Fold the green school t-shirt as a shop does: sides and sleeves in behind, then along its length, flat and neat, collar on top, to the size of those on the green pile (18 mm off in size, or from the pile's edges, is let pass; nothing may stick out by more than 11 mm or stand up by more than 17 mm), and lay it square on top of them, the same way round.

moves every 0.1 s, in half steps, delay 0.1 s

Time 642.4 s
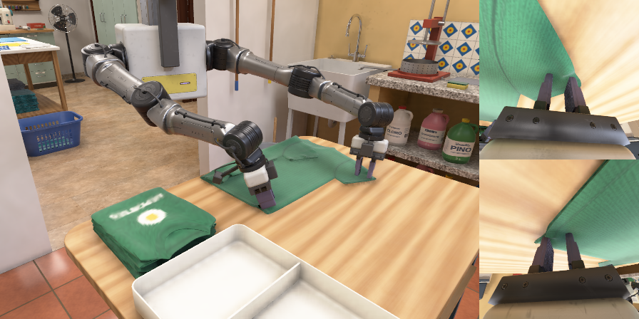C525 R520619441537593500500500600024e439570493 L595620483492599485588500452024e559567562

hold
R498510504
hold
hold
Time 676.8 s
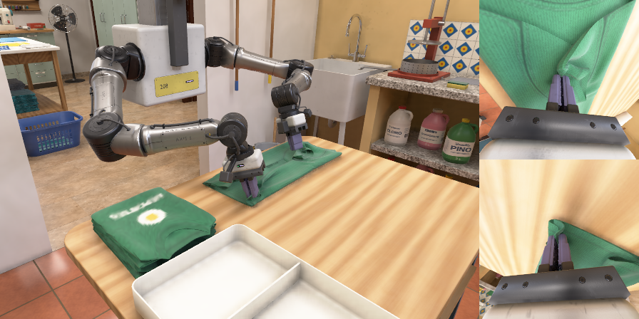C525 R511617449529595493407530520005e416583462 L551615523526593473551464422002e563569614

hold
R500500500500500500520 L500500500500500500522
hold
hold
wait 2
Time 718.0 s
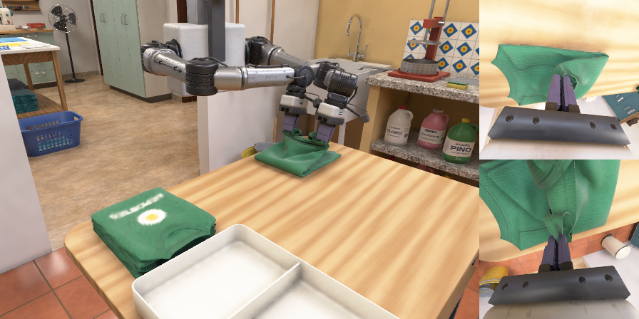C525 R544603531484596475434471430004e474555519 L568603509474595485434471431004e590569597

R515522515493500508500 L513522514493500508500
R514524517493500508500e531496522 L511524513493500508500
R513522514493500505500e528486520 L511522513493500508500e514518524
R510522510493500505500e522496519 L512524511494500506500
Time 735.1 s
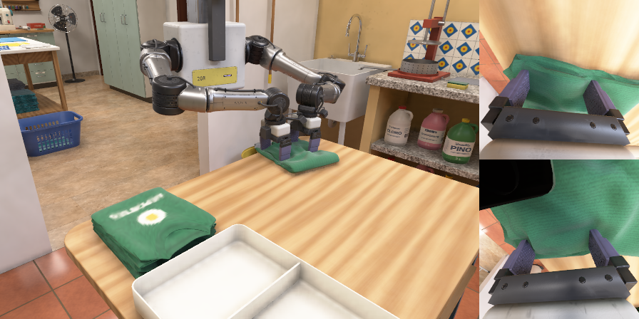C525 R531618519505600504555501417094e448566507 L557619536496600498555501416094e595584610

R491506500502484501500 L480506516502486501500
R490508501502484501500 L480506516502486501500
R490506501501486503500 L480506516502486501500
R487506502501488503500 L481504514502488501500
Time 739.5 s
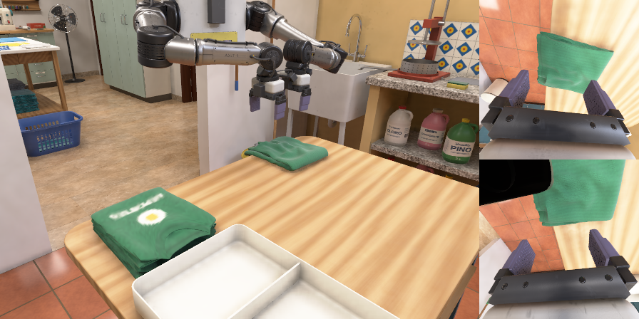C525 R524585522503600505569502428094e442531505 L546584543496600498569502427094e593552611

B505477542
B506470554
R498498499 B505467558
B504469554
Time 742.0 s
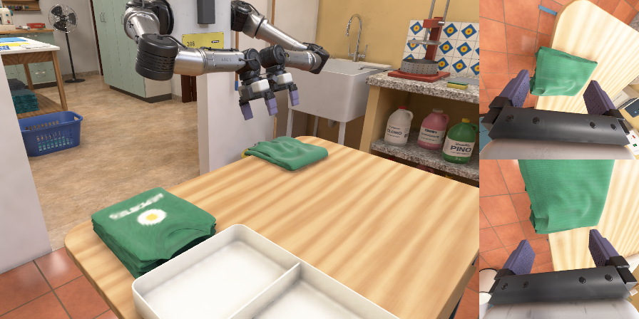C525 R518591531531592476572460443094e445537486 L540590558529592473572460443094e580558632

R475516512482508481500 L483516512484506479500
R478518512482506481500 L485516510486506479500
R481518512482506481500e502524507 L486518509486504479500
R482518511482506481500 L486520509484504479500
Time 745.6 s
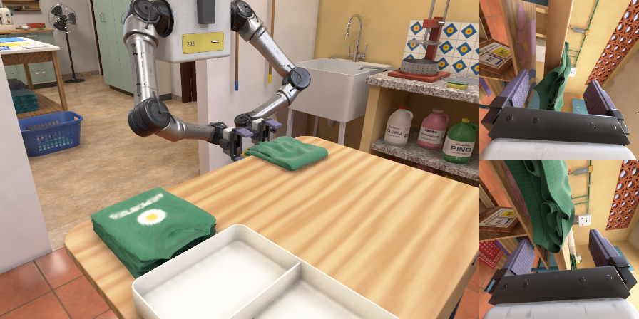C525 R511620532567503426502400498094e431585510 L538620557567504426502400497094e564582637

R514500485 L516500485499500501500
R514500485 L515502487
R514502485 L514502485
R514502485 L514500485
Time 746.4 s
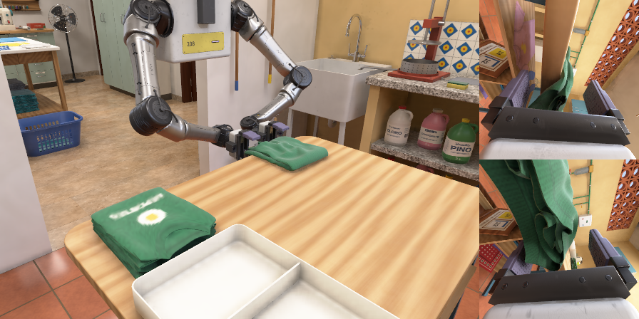C525 R516621526567503426502400498094e433583509 L544621551567504426503400498094e565580635

R501500499
hold
hold
R500500500500500500476 L500502500499500499476
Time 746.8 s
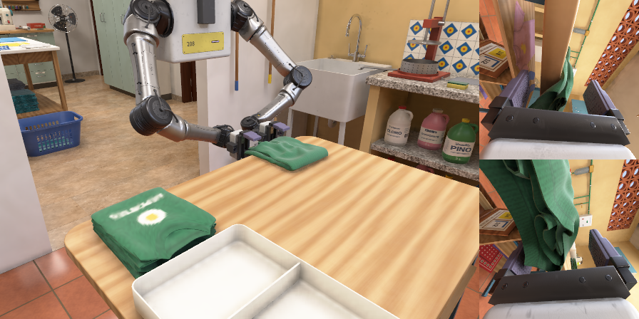C525 R516621526567503426502400498094e433583509 L544621551567504426503400498094e565580635

hold
L500500500500500500500
hold
hold
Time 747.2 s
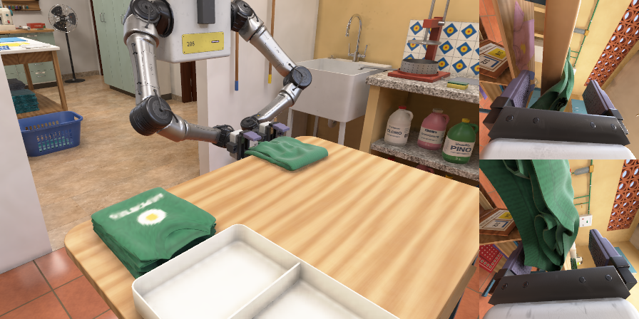C525 R516621526567503426502400498085e433583509 L544621551567503426503400498083e565580635

hold
hold
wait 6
R496498504 L497498503
R493496507 L493498507e503496497
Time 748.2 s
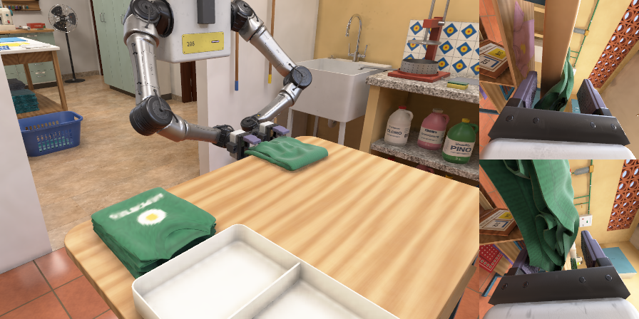C525 R516621526567503426502400498070e433583509 L544621551567503426503400498070e565580635

R493498507 L492498509
R493498507 L493496507
R493496507 L496496507
R493498507 L496498507501500499500
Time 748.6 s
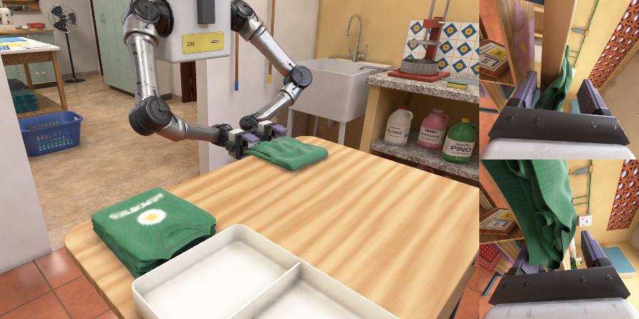C525 R515620528567503426502400498070e432584509 L543620553567503426503400498070e565580636

L496500504
hold
hold
hold
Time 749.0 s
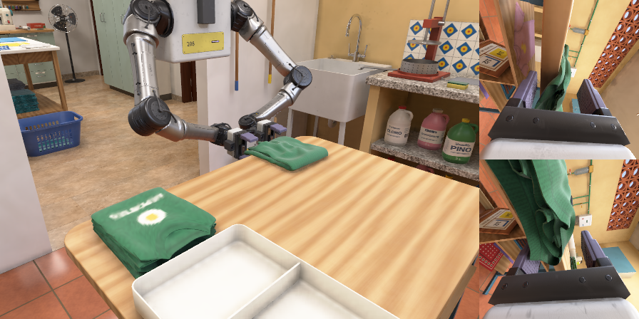C525 R514620528567503426502400498070e432584509 L542620553567503426502400497070e565580636

R500498500500500500460 L500500500500500500460
R500498500500500500460 L500500500500500500460
R500500500500500500460 L500498500500500500460
hold
R500500500500500500460 L500500500500500500460
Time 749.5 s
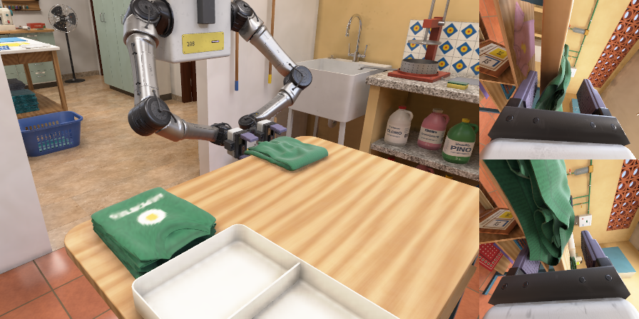C525 R514620528567503426502400498063e432584509 L542620553567503426502400497060e565580636

R500500500500500500460 L500500500500500500460
R500500500500500500460 L500500500500500500460
R500500500500500500460 L500500500500500500462
hold
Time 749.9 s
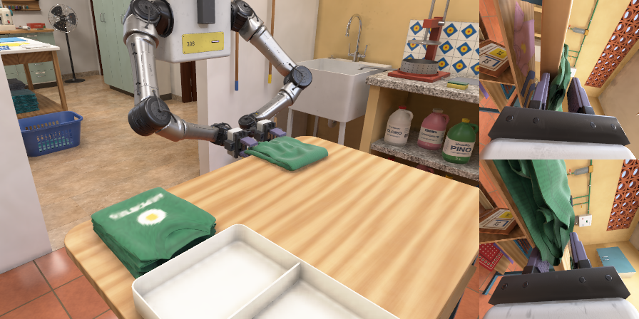C525 R514620528567503426502400498027e432584509 L542620553567503426502400497024e565580636

hold
hold
hold
hold
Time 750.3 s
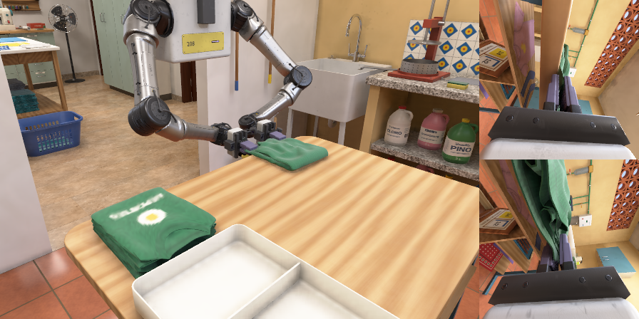C525 R514620528567503426502400497007e432584509 L542620553567503426502400497007e565580636

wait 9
R500494500501500501500e505494494 L500494500501500501500
R500488500503500503500 L500488500504500504500
R501480499506500505500 L501480499506500505500
R501474499507502507500 L501474499507500507500
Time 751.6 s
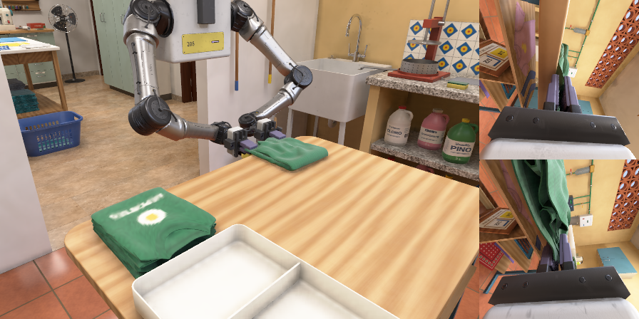C525 R514618528567506426504400496007e432582508 L542618553567507426504400495007e567579636

R501470499507502507500 L503472497509500508500
R503470497509500508500 L503470497509500508500
R504470496512500511500 L503470497512500511500
R503470497513500512500 L504470496513500512500e521474498
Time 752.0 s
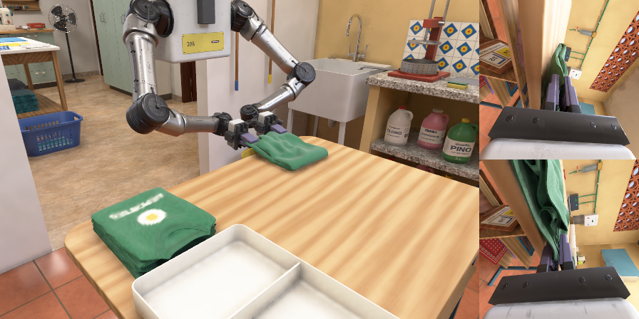C525 R515612528566515426510401489007e431579505 L542612553566516427511401488007e570575637

R504470496515500514500 L504472496515500514500
R505472494515500514500e504478481 L505472494515500514500
R505474494516500512500e506478481 L505472494515500514500
R507474493516500512500 L507472493515500514500
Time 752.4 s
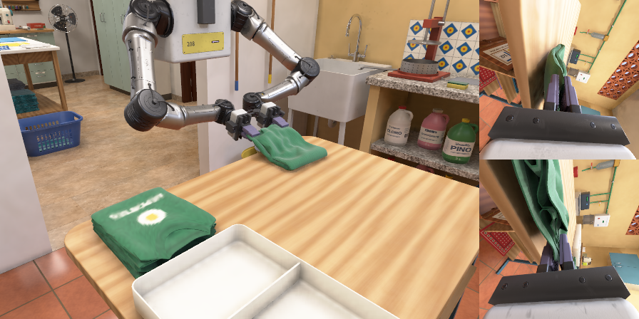C525 R516605527564529429520404478007e432575501 L543606552564530429521405478007e574570637

R507474493515500514500 L507474493516500512500
R507474493515500514500 L507474493516500512500
R507474493515500514500 L507474493515500514500
R508474491515500514500 L508476491515500514500
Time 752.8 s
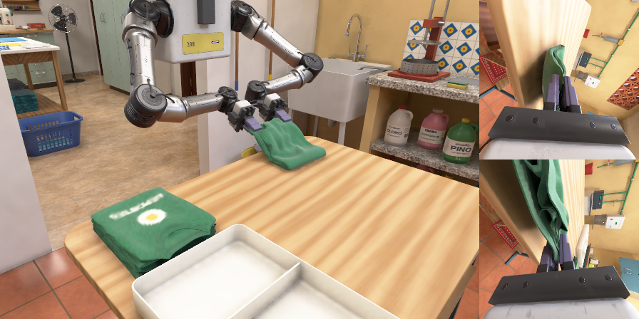C525 R517600525560544433529410468007e432571498 L545600550560544433530410467007e577565636

R508474491515500514500 L508474491515500514500
R508474491516500512500 L508474491515500514500
R510474490516500512500 L510474490515500514500e512468487
R511476488515500514500 L510476490515500514500
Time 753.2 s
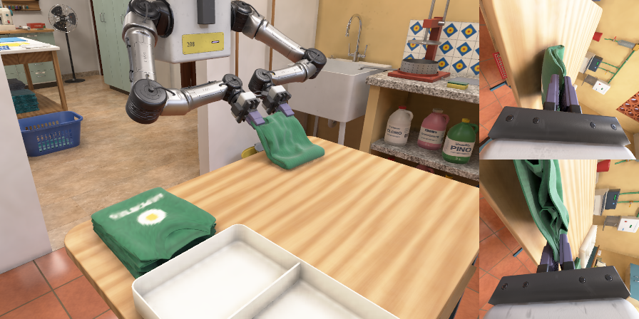C525 R519594524555557439538418458007e434567496 L547594548555557439539418458007e580560634

R512474487515498514500 L511474488516498512500
R512474487515498514500 L511476488516498512500
R512476487515500514500 L511476488515500514500
R511476488515500514500 L511476488515500514500
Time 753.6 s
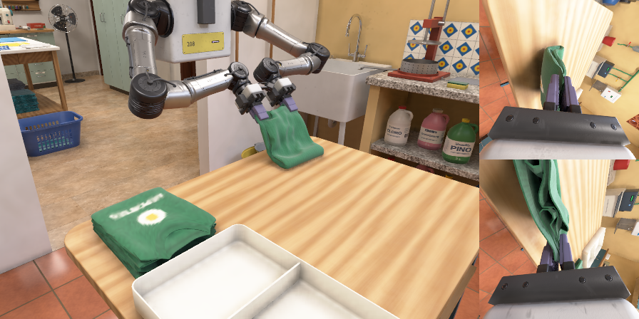C525 R522588520548570447547428449007e437562493 L549588546548570447547429449007e582554631

R512476490516500512500 L512476490515500514500
R511476488516500512500 L511476488515498514500
R511476488515500514500 L511476488515498514500
R511474488515498514500e517472491 L510476490515500514500
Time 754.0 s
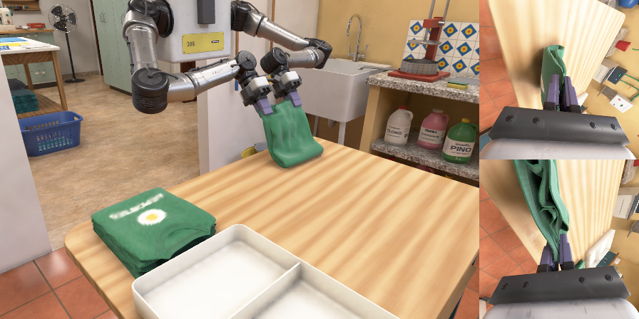C525 R524583518542578454553438442007e439558492 L551584544542579455554438443007e583549628

R512476487515498514500 L510476490516500515500
R512476487515500514500 L511476488516500515500
R511478488515500514500 L511476488516498512500
R511478488515500514500 L512478490516498512500
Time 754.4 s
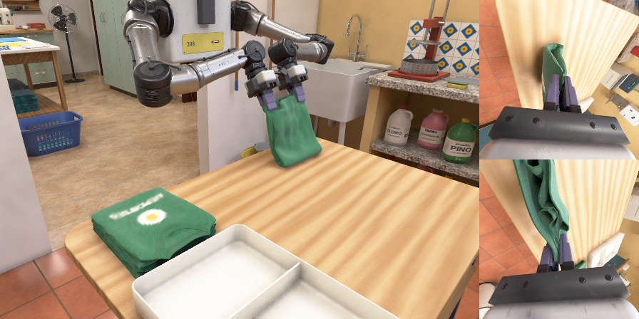C525 R526578516533587463559450437007e443553490 L554578541533587464560452436007e583545625

R511478488515500514500 L511478488515500514500
R511476488515498514500 L510478490515500514500
R510476490515498514500 L508476491515498514500
R508476491515500514500 L507476493515498514500
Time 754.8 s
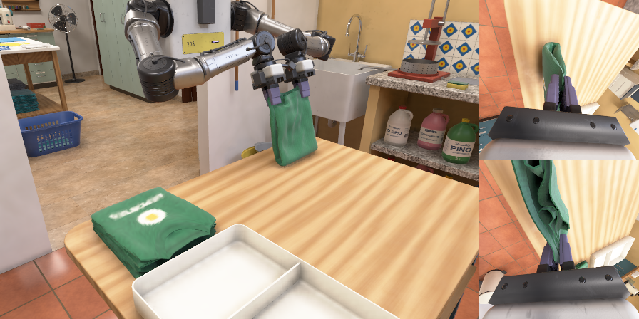C525 R529573513524593474565464433007e447549490 L556573539524594474564465432007e583541622

R505474494515500514500e518468495 L505474494515500514500
R503474497515498514500e512454490 L503472497513500512500
R501470499513498512500e511448488 L500470500513498512500
R499468501513500512500e510450490 L499470501513498512500
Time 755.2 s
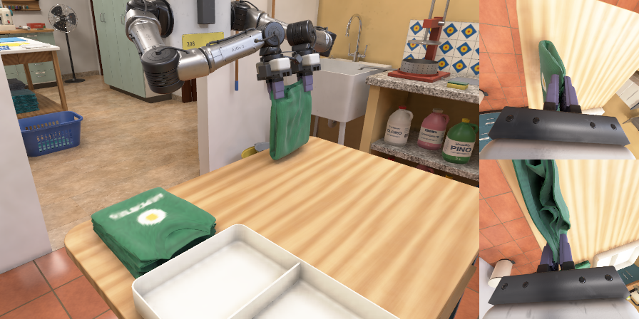C525 R530568512515598484568478430007e450540489 L557568538514598484568479430007e583537618

R497468503513500512500e508450491 L497468503512498511500
R497466503512498511500e508450494 L496466504512498511500e504464490
R497466503512498511500e508462497 L496468504512498511500e507452493
R497468503510498510500e507464498 L496468507510500510500e507450495
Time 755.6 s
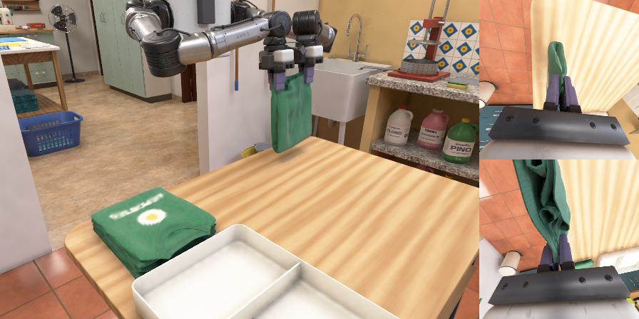C525 R529560513506600493570490429007e452530487 L556561539506600493570491429007e583530616

R493472507507500507500e503460497 L493470510507500507500e507458501
R490472510504500504500e498468496 L490472510506498505500e504468501
R489476512504498504500e498476496 L488476513504498504500e501472501
R489478512504498504500e497476497 L488478513503500503500e503478503
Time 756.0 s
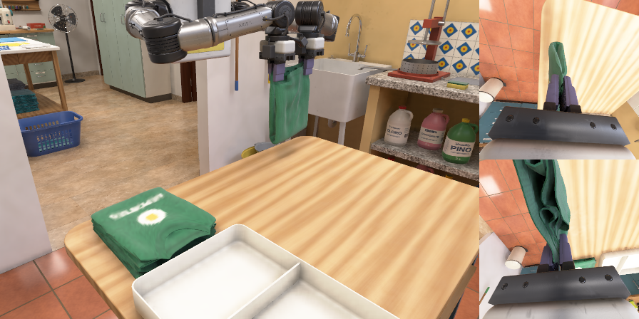C525 R528554514502600497571497429007e452523486 L554554541501600498571498430007e584522616

R490482510503500503500e497476497 L490484510503500503500e501478501
R493488507e497482497 L493488507e502476504
R496494504501500501500e499488499 L496494504
L499498501501500501500
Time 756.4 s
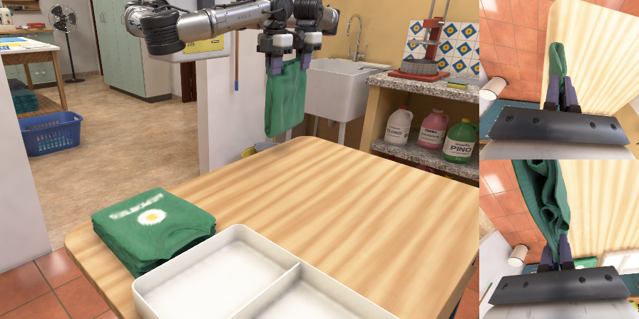C525 R526551516500600499571499430007e451519486 L553551543500600500571500430007e585518617

hold
hold
hold
hold
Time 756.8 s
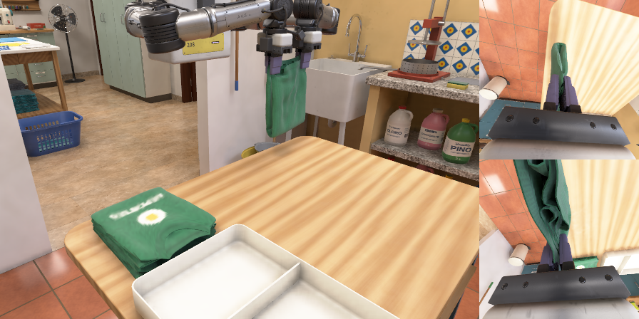C525 R526551516500600499571500430007e451519486 L552551543500600500571500430007e585518617

hold
hold
hold
hold
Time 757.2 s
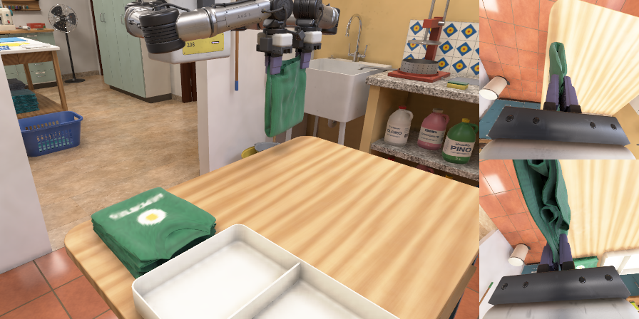C525 R526551516500600499571500430007e451519486 L552551543500600500571500430007e585518617

B500497500
B500491500
B500483500
B500475500
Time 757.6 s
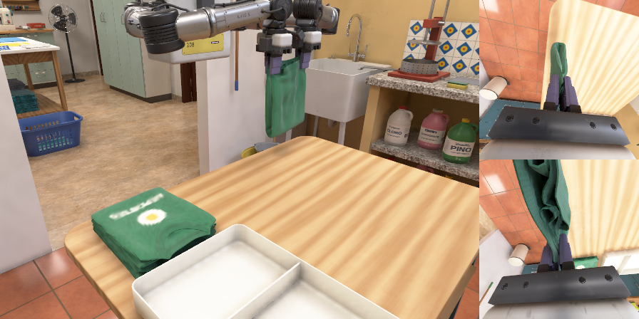C525 R524551515500600500571500430007e449519483 L551551541500600500571500430007e582518614

B500468500
B499461500
B499454500
B500449500
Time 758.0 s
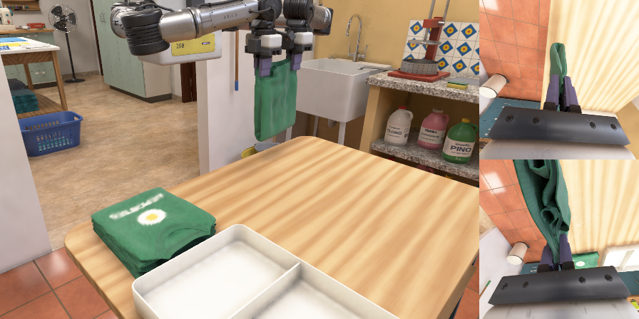C525 R514551505500600499571500430007e437519472 L540551531500600500571500430007e570518603

B500444499
B500439499
B499435500
B499432500
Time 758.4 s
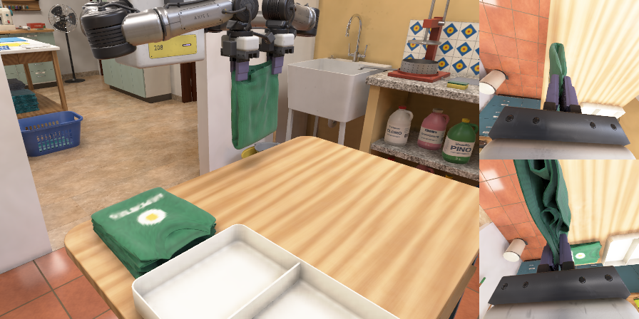C525 R495551486500600499571500429007e418519453 L522551513500600500571500429007e551518584

B500431500
B500429500
B499429500
B499430500
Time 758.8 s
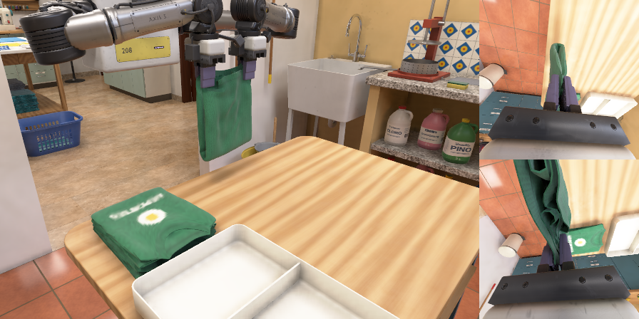C525 R474551465500600499571499429007e396519432 L500551491500600500571500429007e529518562

B500431500
B500433500
B499435500
B500439500
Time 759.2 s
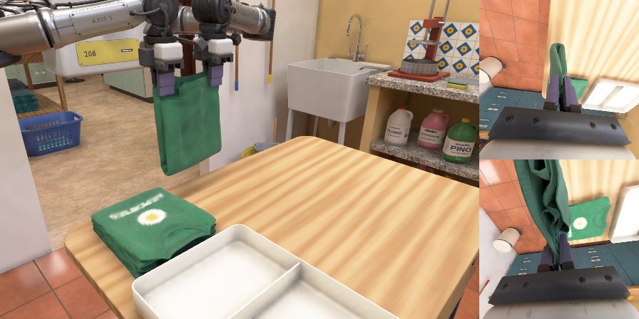C525 R452551444500600499571499429007e375519411 L479551470500600500571500429007e508518542

B500444500
B499450500
B500456500
B500462500
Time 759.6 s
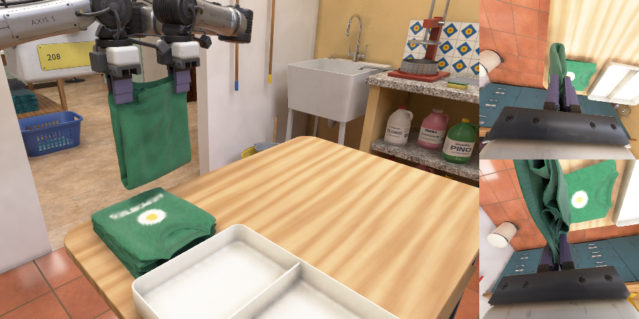C525 R435551427500600499571500429007e359519395 L461551454500600500571500429007e492518526

B500469500
B500476500
B499484500
B500492500
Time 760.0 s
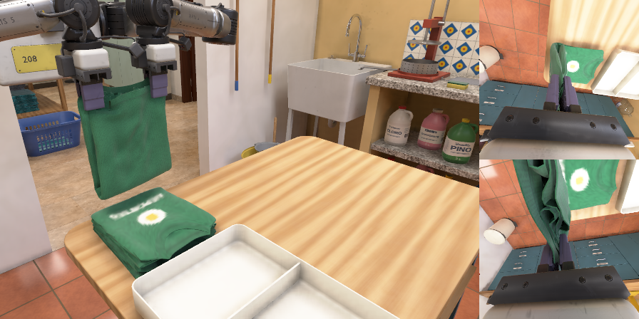C525 R425551418500600499571500429007e351519388 L452551444500600500571500429007e484518518

hold
hold
hold
hold
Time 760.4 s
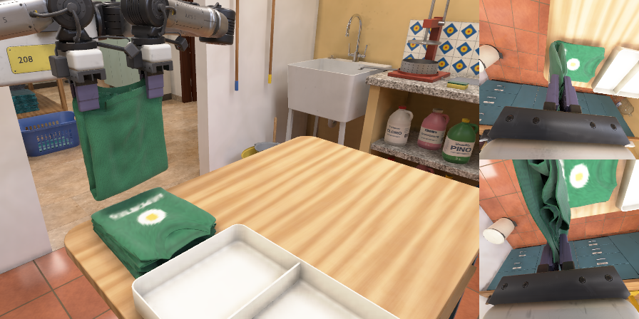C525 R425551418500600499571500429007e351519387 L452551444500600500571500429007e484518518

hold
hold
hold
hold
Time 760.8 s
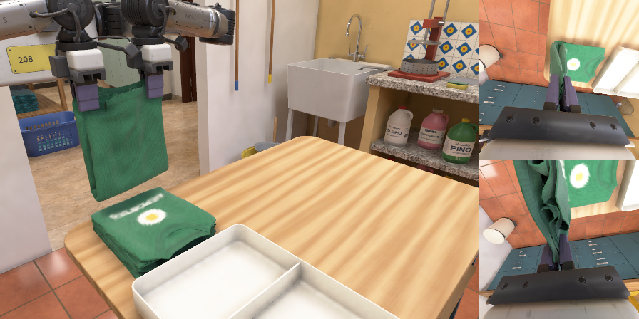C525 R425551418500600499571500429007e351519387 L452551444500600500571500429007e484518518

hold
hold
R494502503 L496502502
R490504507500502500500 L493504505500502500500
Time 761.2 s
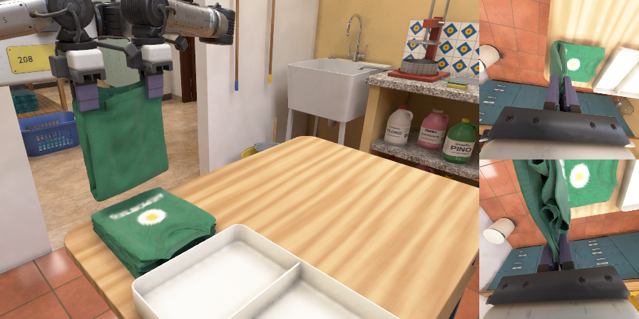C525 R424551418500600499571499429007e350519387 L451551444500600500571500429007e484519518

R486508509500504500500 L490508505500504500500
R483510509501506501500 L490510505500504500500
R482512511501506501500 L489512503501506501500
R483514512501506501500 L489512503501506501500
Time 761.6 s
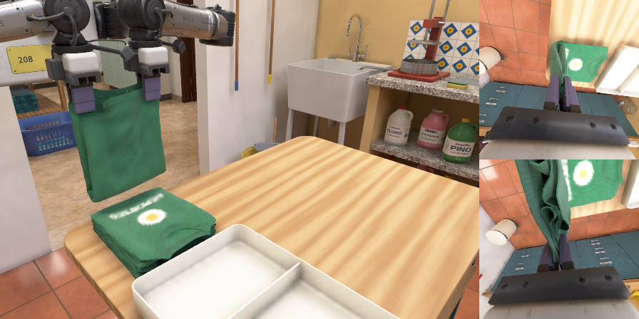C525 R421553420500600500568500426007e348521386 L449554445500600500568501427007e484520518

R486516509501506501500 L489514503500506500500
R490516505500506500500 L493516502500506500500
R494518503500504500500 L497518500500506500500
R497518500500504500500 L500518500500504500500
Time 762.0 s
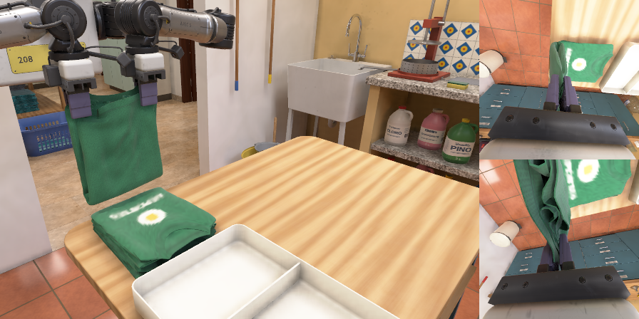C525 R419557421500600500565500424007e347523386 L448557445500600500565500424007e484522518

R503520497 L503520497
R505522494 L505520494
R507522493 L507520493
R508520491 L508520491
